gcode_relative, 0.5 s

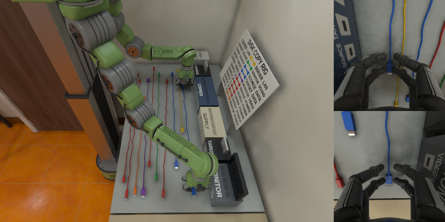R 450 -510 823, 0 3 -100, 100 1 0, 19, tips 18 -18 146, 18 17 145, -18 17 145, -18 -17 145. L 451 131 822, -1 -3 -100, -100 0 1, 13, tips 18 16 145, 18 -13 144, -18 -13 144, -18 13 144. Base. Camera 305 -777 1677, 3 63 -77, 100 -1 2

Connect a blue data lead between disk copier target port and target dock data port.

T1 G91 G1 X0.0 Y0.1 Z-6.0 A0.0 B0.0 C0.0 S25.9
T1 M100 (thumb) 0.0 -2.6 1.0
T1 M100 (index) 0.0 3.9 1.1
T1 M100 (middle) 0.0 3.9 1.1
T1 M100 (ring) 0.0 -3.9 1.1
T2 G91 G1 X-0.1 Y0.1 Z-5.4 A0.0 B0.0 C0.0 S26.0
T2 M100 (thumb) 0.0 3.9 1.6
T2 M100 (index) 0.0 -5.8 2.2
T2 M100 (middle) 0.0 -5.8 2.2
T2 M100 (ring) 0.0 7.5 2.0
